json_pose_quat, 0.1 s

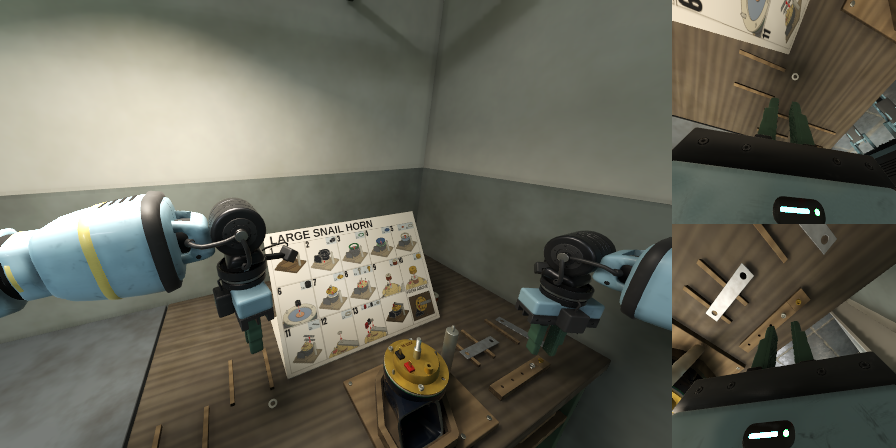R 582 -409 74, 0 1 -100, -9 -100 -1, 21. L 536 140 141, 0 0 -100, -83 -56 0, 16. Base. Camera 219 0 467, 94 0 -34, 0 -100 0
{"right": {"position": [0.582, -0.409, 0.074], "rotation": [0.004, -0.999, 0.045, 0.003], "gripper": 0.021}, "left": {"position": [0.536, 0.140, 0.141], "rotation": [0.001, 0.882, -0.471, -0.001], "gripper": 0.016}, "base": [0.000, 0.000, 0.000]}

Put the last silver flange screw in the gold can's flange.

{"right": {"position": [0.582, -0.409, 0.066], "rotation": [0.005, -0.999, 0.043, -0.002]}, "left": {"position": [0.535, 0.141, 0.141]}}
